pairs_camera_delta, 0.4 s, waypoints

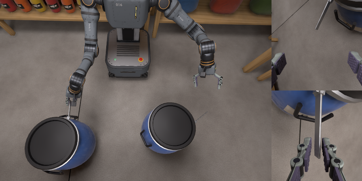R -409 79 893, -46 58 67, -87 -13 -48, 19. L 407 -18 811, 25 82 51, -81 -11 58, 106. Camera 1334, 3 -38 -93

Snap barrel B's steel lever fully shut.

R: position x=-10 y=+1 z=-1 rotation rx=+0.1 ry=-2.4 rz=-6.3 grip=-12 | L: position x=+0 y=+0 z=+0
